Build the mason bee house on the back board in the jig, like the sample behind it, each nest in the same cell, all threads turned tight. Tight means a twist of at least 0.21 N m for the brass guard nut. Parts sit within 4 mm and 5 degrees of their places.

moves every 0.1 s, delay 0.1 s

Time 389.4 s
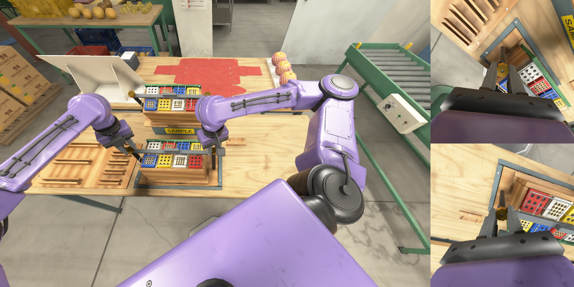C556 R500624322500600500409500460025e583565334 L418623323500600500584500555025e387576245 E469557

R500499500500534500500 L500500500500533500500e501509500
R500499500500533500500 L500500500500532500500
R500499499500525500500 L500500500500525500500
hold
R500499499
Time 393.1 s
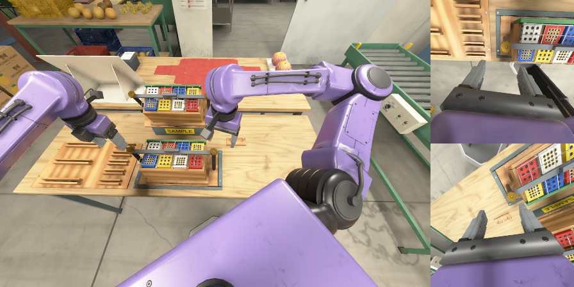C556 R509602321499600500405499532070e591556328 L415602314500600500599500483070e384570241 E469557

R532471494 L490471469
R520482496 L493482480
R510491499
hold
hold
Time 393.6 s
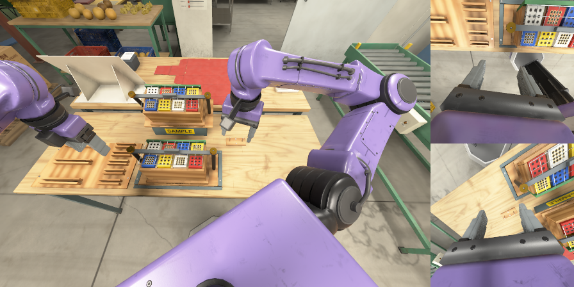C556 R519592319500600500405500532070e601557321 L411593305500600500599500483070e380563231 E469557

hold
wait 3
R500501500
hold
hold
hold
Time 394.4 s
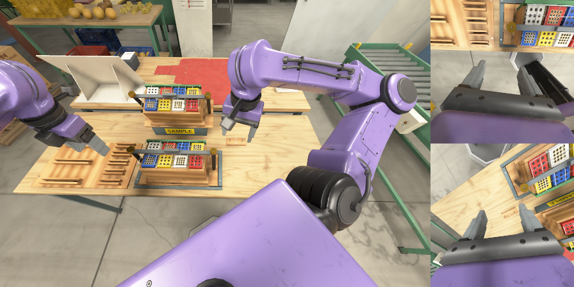C556 R520593319500600500405500532070e601557321 L411593305500600500599500483070e380563231 E469557

hold
hold
hold
hold
hold
